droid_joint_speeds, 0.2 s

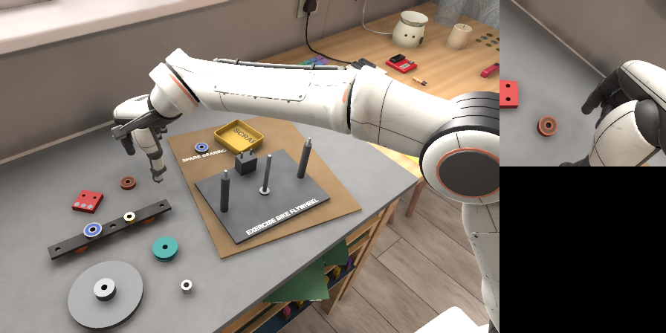R joints -30 31 74 -27 46 13, 736 354 52, 0 1 -100, 97 23 0, 56, tips 21 12 177, 21 118 178, 8 62 106, -14 57 93, -30 56 84. Torso joints 291. Base. Camera 125 488 641, 59 -40 -70, -50 -86 7

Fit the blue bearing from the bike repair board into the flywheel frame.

[0.12, -0.10, 0.11, 0.09, -0.05, -0.11, 0.68, 0.002, 0.014, -0.009, 0.003, -0.041, -0.070, 0.000, 0.000, 0.000, 0.000, 0.000, 0.000, 0.000, 0.000, 0.000, 0.000, 0.000, 0.000, 0.00]
